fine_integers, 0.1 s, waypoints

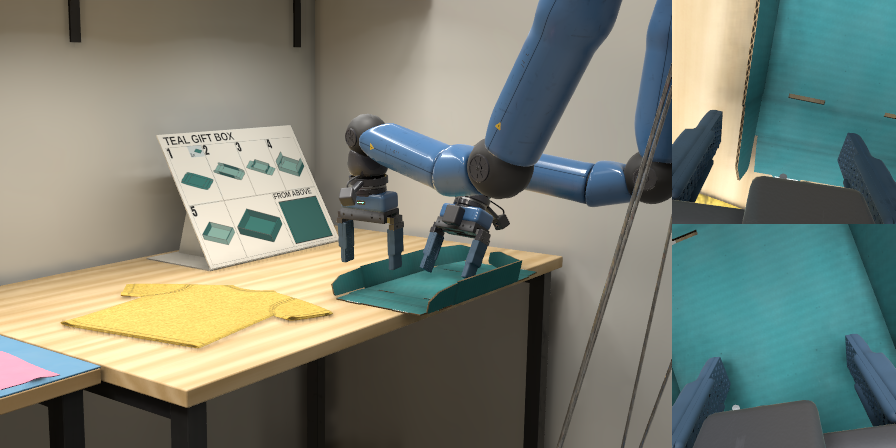R 454 -130 28, 13 44 -89, 96 -28 0, 94. L 536 20 65, 0 -8 -100, -100 9 -1, 94. Base. Camera -302 1498 414, 52 -84 -17, -85 -53 0
45368,-13011,2771,-22471,-16795,-5453,9400,53640,1980,6530,20774,-22821,882,9400,0,0,0

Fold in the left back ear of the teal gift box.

45364,-12917,1901,-22476,-16788,-5494,9400,53927,3258,5036,20884,-23224,376,9400,-49,-2,-3
